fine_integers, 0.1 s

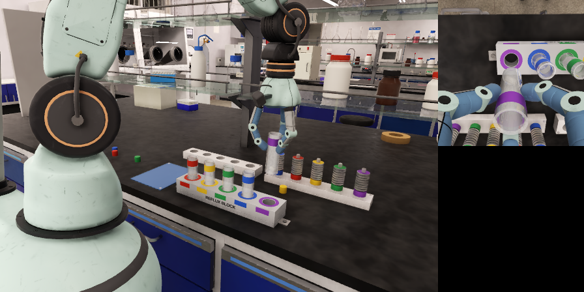R 309 -191 1004, 1 0 -100, 51 86 0, 23, tips 0 -20 145, 18 10 145, -16 9 145. Base. Camera -284 -436 1205, 79 53 -31, 56 -83 2
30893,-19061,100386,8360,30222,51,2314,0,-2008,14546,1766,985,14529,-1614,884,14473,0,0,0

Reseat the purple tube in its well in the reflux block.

30893,-19060,99287,8362,30234,60,860,0,-816,14034,360,90,13729,-344,156,13814,-1,4,0
